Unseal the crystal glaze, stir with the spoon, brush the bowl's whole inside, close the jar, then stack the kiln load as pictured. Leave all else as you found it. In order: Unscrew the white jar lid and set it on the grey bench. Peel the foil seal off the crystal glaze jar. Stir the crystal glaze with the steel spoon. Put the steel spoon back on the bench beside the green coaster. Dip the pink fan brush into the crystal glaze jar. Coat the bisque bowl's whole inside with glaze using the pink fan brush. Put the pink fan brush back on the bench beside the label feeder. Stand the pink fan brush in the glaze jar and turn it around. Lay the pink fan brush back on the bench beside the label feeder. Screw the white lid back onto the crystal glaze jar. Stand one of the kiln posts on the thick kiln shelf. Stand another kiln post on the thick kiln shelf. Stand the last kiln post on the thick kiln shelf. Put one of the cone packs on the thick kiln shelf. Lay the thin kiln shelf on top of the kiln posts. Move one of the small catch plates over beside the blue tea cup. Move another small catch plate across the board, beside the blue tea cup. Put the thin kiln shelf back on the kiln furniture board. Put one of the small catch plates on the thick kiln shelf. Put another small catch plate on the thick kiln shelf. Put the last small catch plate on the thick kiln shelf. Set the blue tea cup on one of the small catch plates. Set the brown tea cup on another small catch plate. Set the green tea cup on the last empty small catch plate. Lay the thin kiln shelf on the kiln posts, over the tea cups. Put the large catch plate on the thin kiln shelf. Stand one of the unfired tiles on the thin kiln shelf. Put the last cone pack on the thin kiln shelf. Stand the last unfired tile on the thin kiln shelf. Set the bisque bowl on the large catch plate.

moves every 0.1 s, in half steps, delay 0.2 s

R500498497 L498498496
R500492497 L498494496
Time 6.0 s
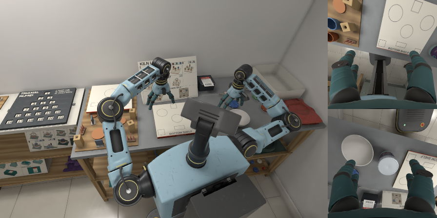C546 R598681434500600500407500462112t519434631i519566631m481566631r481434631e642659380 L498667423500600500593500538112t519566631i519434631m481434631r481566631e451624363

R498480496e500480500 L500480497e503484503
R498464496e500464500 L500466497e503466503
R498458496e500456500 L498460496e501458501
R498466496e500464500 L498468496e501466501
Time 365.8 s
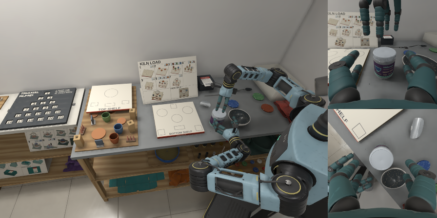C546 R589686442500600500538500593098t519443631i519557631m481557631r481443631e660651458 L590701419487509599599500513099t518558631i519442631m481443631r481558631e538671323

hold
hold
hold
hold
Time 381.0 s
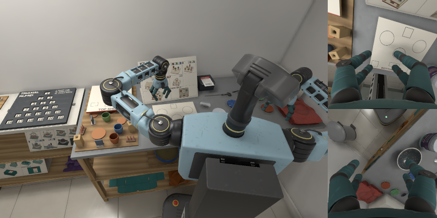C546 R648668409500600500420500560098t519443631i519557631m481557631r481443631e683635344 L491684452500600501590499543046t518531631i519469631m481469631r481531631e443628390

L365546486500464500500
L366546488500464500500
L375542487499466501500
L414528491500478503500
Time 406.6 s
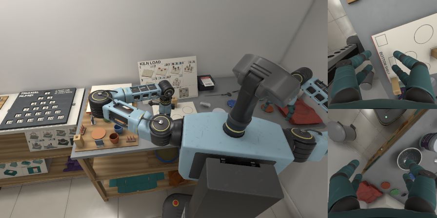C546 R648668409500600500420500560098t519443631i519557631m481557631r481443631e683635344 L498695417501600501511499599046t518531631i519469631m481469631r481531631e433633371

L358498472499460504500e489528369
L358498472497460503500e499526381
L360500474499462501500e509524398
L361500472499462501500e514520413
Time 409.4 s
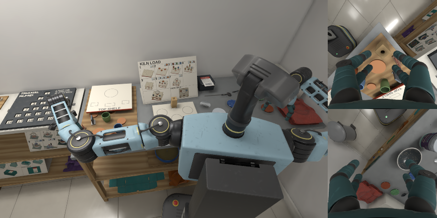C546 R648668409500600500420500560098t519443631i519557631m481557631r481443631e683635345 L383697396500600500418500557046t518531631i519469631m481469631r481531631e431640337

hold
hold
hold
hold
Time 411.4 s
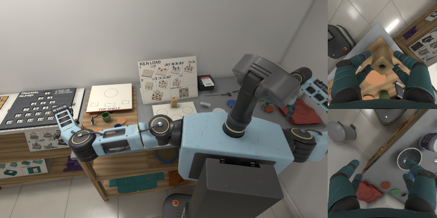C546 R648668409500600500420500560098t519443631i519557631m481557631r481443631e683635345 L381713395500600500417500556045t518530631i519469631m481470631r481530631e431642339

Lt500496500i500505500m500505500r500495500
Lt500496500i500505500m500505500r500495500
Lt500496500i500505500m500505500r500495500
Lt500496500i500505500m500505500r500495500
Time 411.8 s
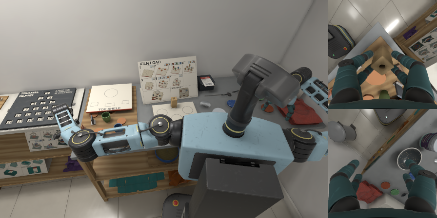C546 R648668409500600500420500560098t519443631i519557631m481557631r481443631e683635345 L381713395500600500417500556033t518525631i519476631m481476631r481524631e431642339

Lt500496500i500505500m500505500r500495500
Lt500496500i500505500m500505500r500495500
Lt500496500i500505500m500505500r500495500
Lt500496500i500505500m500499500r500500499
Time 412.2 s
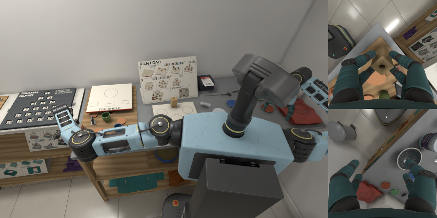C546 R648668409500600500420500560098t519443631i519557631m481557631r481443631e683635345 L381713395500600500417500556024t518520631i519480631m481480631r481520631e431642339

Lt500496500i500505500m500499500r500501500
Lt500496500i500505500
Lt500496500i500500499
Lt500499500i500503499m500504499r500497499
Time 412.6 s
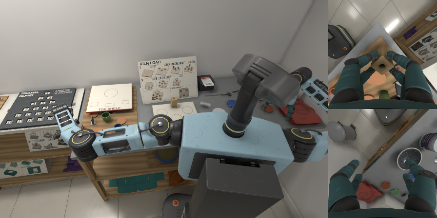C546 R648668409500600500420500560098t519443631i519557631m481557631r481443631e683635345 L382713395500600500417500556014t518515631i519485631m481480631r481519631e431642339

Lt500495498i500511496m500511496r500489496
Lt500491496i500519492m500519493r500482493
Li500517493m500516494r500485494
Li500515494m500514495
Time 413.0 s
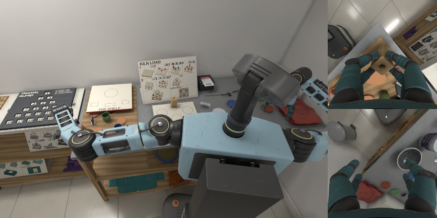C546 R648668409500600500420500560098t519443631i519557631m481557631r481443631e683635345 L381713395500600500417500556010t519514630i519487631m481483630r481517630e431642339

L501490499i500514494
L501478499
L501460499
L501444499
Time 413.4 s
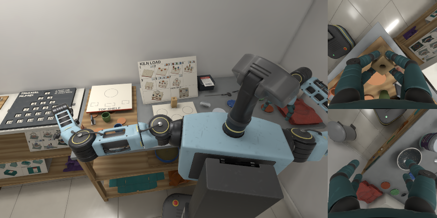C546 R648668409500600500420500560098t519443631i519557631m481557631r481443631e683635345 L381712395500600500417500556009t519513630i519488631m481484630r481517630e431642339

L501452499t500491496i500515493m500514494r500484494
Lt500490495i500517492m500517493r500482493
Lt500488495i500519491m500519492r500480492
Li500520490m500520491r500479491
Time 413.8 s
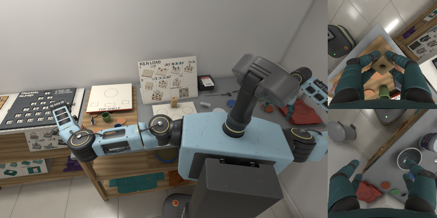C546 R648668409500600500420500560098t519443631i519557631m481557631r481443631e683635345 L381705395500600500417500556009t519513630i519488630m481484630r481517630e431640337

hold
Lt499489495
L503496497
hold
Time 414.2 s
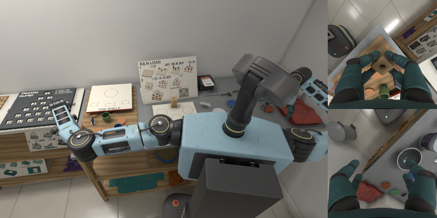C546 R648668409500600500420500560098t519443631i519557631m481557631r481443631e683635345 L381704395500600500417500556008t519512630i519488630m481484630r481517630e431640338

hold
hold
L507492498500502500500
L539470505500510500500
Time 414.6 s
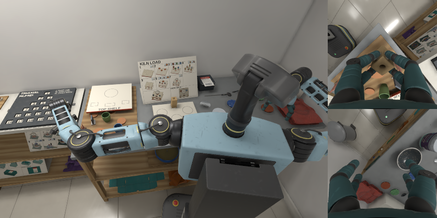C546 R648668409500600500420500560098t519443631i519557631m481557631r481443631e683635345 L381704395500600500417500556008t519512630i519488630m481484630r481517630e431640337

L573448512500522500500e508506464
L603442517500534500500
L619450518500544500500
L626464521500550500500e508504473
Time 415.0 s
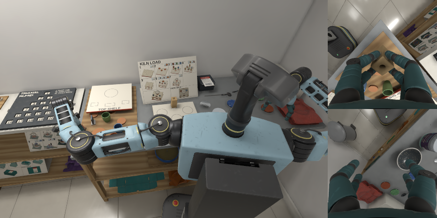C546 R648668409500600500420500560098t519443631i519557631m481557631r481443631e683635345 L389699397500600500422500563008t519512630i519488630m481484630r481517630e432641332

L629474521499552499500
L630480523500554497500
L629484521500552497500
L630488523500552497500e498502509
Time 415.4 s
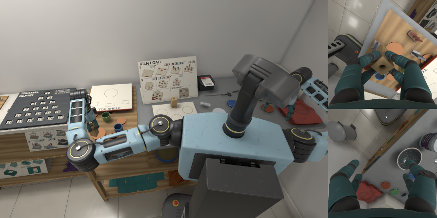C546 R648668409500600500420500560098t519443631i519557631m481557631r481443631e683635345 L412693401499600500445499583008t519512630i519488630m481484630r481517630e433641328

L630492523500552497500e494502522
L630496523500554497500e492500530
L630500523499554499500e488496540
L632502524500554497500
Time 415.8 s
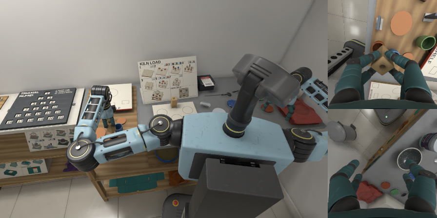C546 R648668409500600500420500560098t519443631i519557631m481557631r481443631e683635345 L435691406499600500474499597008t519512630i519488630m481484630r481517630e433641330

L631506521500552497500
L631510521500552497500
L631514521500552497500
L629520521500554497500
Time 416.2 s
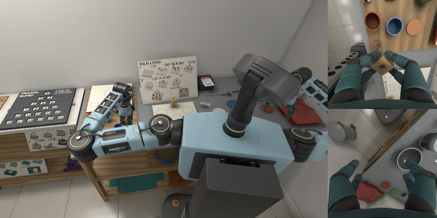C546 R648668409500600500420500560098t519443631i519557631m481557631r481443631e683634345 L458692411499600500507500600008t519512630i519488630m481484630r481517630e430638342

L627524523500554497500
L626534521500552497500
L620544519500550497500
L600558514501538499500
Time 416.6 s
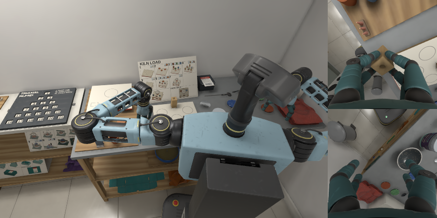C546 R648668409500600500420500560098t519443631i519557631m481557631r481443631e683634345 L481696415499600500539501592008t519512630i519488630m481484630r481517630e431634362

L576566511501524499500
L543562506501512499500
L520546502i501520489m501520491r501479491
L504526498
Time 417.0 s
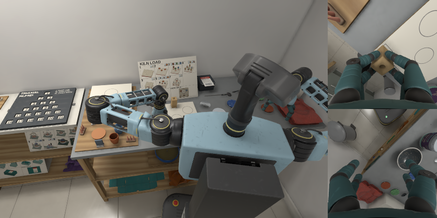C546 R648668409500600500420500560098t519443631i519557631m481557631r481443631e683634344 L498707419499600499558501581008t519512630i519488630m481484630r481517630e436635379

hold
hold
Li501520490m501520491r501479491
hold
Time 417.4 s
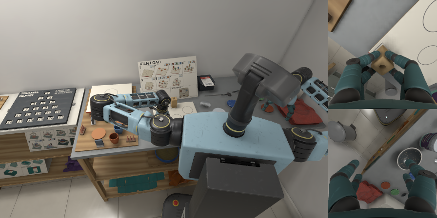C546 R648668409500600500420500560098t519443631i519557631m481557631r481443631e683634344 L499711419499600500559501581008t519512630i519489630m481484630r481517630e437635380

Lt499491496i501516492m501516493r501483493
Lt500497499i500506498m500506498r500493498
L500500497t500501500i500499500m500499500r500501500
Lt500503500i500497500m500497500r500503500
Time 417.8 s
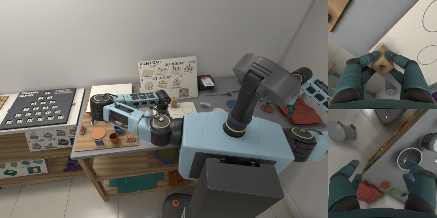C546 R648668409500600500420500560098t519443631i519557631m481557631r481443631e683634344 L499711419499600500559500581008t519513630i519488630m481484630r481517630e437635380

Lt500505500i500496500m500495500r500505500
Lt500515501i500483500m500486500r500514500
Lt500516501i500481500m500485500r500515500
Lt500511501i500485500m500491500r500508500
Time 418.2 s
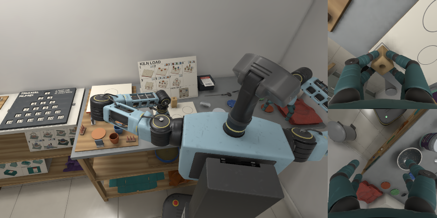C546 R648668409500600500420500560098t519443631i519557631m481557631r481443631e683634344 L499712419499600500559500581016t519517630i519484631m481480631r481521631e437636380

Li500494500m500497500r500502500
Li500500501m500501500
L499498499i500501500
L499486499i500501500
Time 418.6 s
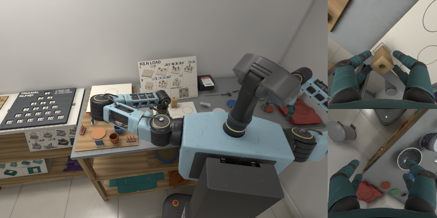C546 R648668409500600500420500560098t519443631i519557631m481557631r481443631e683634344 L500712419499600500559500581045t519530631i519469631m481469631r481531631e437636380

L500470500
L501450499
L500438497
L500452497
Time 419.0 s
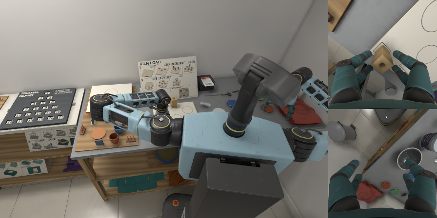C546 R648668409500600500420500560098t519443631i519557631m481557631r481443631e683634344 L500708419499600500559500581044t519530631i519470631m481470631r481530631e436635379

L500476497
hold
hold
L499498499
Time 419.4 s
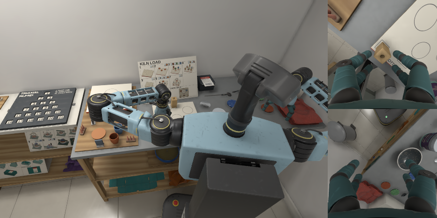C546 R648668409500600500420500560098t519443631i519557631m481557631r481443631e683634344 L500701418499600500559500581044t519530631i519470631m481470631r481530631e436633378

hold
hold
hold
hold
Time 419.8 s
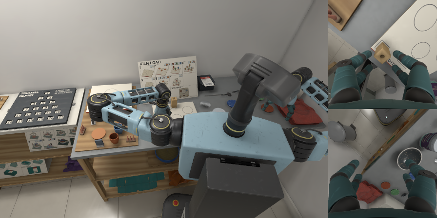C546 R648668409500600500420500560098t519443631i519557631m481557631r481443631e683634344 L500701419499600500559500581044t519530631i519470631m481470631r481530631e436633378

L455490484500482500500t499499500i500502500m500502500r500498500
L412482469500464500500t499493499i500510499m500509499r500491499
L380482457500448500500t500498500i500504500m500503500r500497500e462514356
L371492452500444500500t500492499i500512498m500512498r500488498e476524350
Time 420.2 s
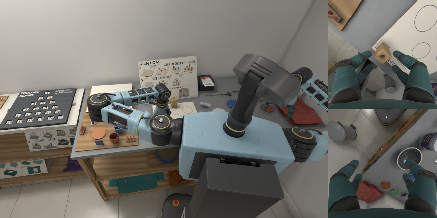C546 R649669410500600500420500560098t519443631i519557631m481557631r481443631e683634344 L493699417500600500551500586041t518529631i519472631m481472631r481528631e433634370

L371502452500440500500t500500501i500499501m500499501r500501501
L374512455499440501500r500501501
L376526456499442501500i500495501
L386536460499448501500t500501500e517510406
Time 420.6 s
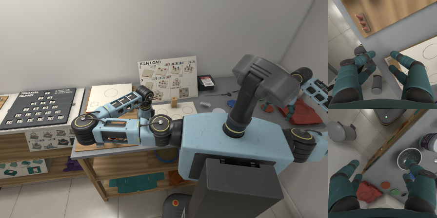C546 R648668409500600500420500560098t519443631i519557631m481557631r481443631e683635345 L473698409501600501522499598030t519524631i519478631m481478630r481523630e430638343

L422528470500466503500e515510444
Le507506474
L490504493
hold
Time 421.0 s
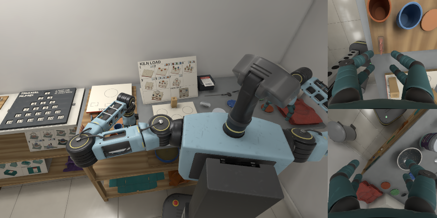C546 R648668409500600500420500560098t519443631i519557631m481557631r481443631e683635345 L455704403500600500494500600036t518526631i519474631m481474631r481525631e432639331

hold
hold
hold
hold
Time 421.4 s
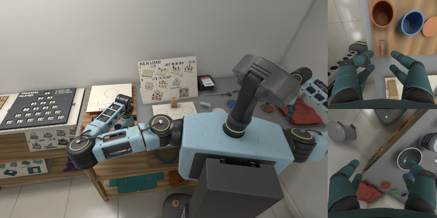C546 R648668409500600500420500560098t519443631i519557631m481557631r481443631e683635345 L454704403500600500494500600036t518526631i519474631m481474631r481525631e432639330

hold
hold
hold
L499522499
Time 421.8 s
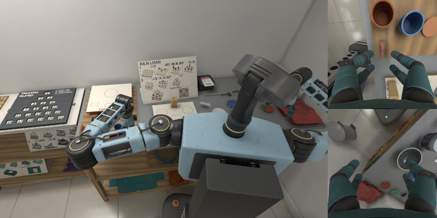C546 R648668409500600500420500560098t519443631i519557631m481557631r481443631e683635345 L454704403499600500494500600036t518526631i519474631m481474631r481525631e432639330

L497546497500498500500
L498564496
L500566497
L500566497e495500520
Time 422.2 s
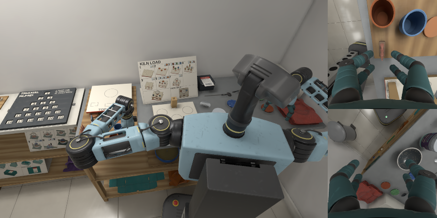C546 R648668409500600500420500560098t519443631i519557631m481557631r481443631e683635345 L454709403499600500493500600036t518526631i519474631m481474631r481525631e432639332

L499562499e495504517
L500552497
L500540497
L500524497
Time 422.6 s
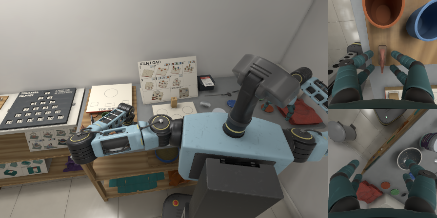C546 R648668409500600500420500560098t519443631i519557631m481557631r481443631e683635345 L454721403499600500493500600036t518526631i519474631m481474631r481525631e431639336

hold
hold
Lr500501500
hold
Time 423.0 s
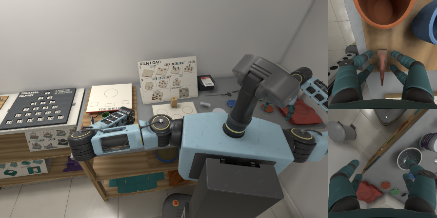C546 R648668409500600500420500560098t519443631i519557631m481557631r481443631e683635345 L454725403499600500493500600036t518526631i519474631m481474631r481526631e431639337

Lt500495500i500505500m500505500r500495500
hold
Lt500495500i500505500
Lt500495500i500505500m500505500r500495500
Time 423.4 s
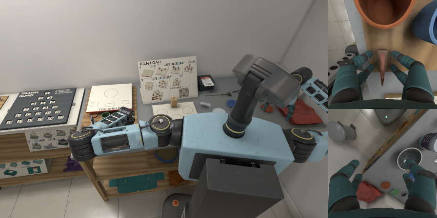C546 R648668409500600500420500560098t519443631i519557631m481557631r481443631e683635345 L454725403499600500493500600032t518524631i519475631m481475631r481525631e431639337

Lt500495500i500505500m500505500r500495500
Lt500495500i500505500m500505500r500495500
Lt500494500i500505500m500505500r500495500
Lt500499500i500501500m500506500r500495500
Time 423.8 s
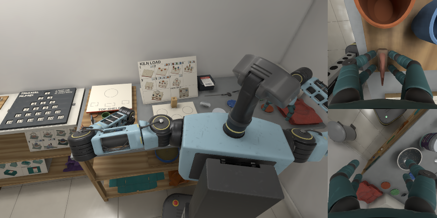C546 R648668409500600500420500560098t519443631i519557631m481557631r481443631e683635345 L454725403500600500493500600021t518518631i519481631m481479631r481520631e431639337

Lm500505500r500495500
Lt500496498i500506498m500505498r500496498
Lt500492497i500511496m500509496r500491496
Lt500489496i500516494m500514494r500486494
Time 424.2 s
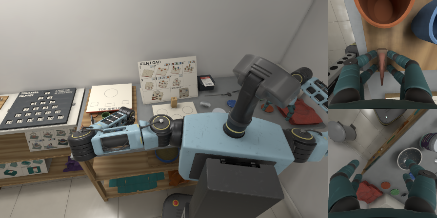C546 R648668409500600500420500560098t519443631i519557631m481557631r481443631e683635345 L454725403499600500493500600020t518517632i519481632m481482632r481517632e431639337

L500500500
L500492500
L500480500t500491497
L500460497
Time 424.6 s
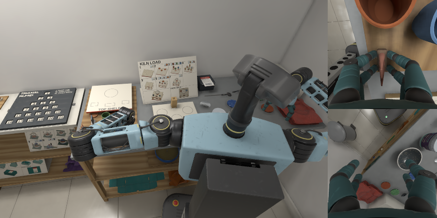C546 R648668409500600500420500560098t519443631i519557631m481557631r481443631e683635345 L454725403499600500493500600017t518516631i519482631m481483631r481516631e431639338

L500446497
L500456497
hold
hold
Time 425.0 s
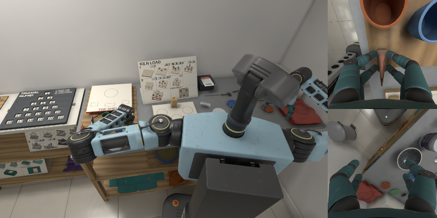C546 R648668409500600500420500560098t519443631i519557631m481557631r481443631e683635345 L454718403499600500493500600017t518516631i519483631m481483631r481516631e431638334

hold
hold
hold
hold
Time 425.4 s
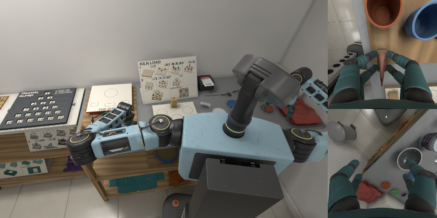C546 R648668409500600500420500560098t519443631i519557631m481557631r481443631e683635345 L454717403499600500493500600017t518516631i519483631m481483631r481516631e431638334

hold
hold
hold
L524458506e500506503
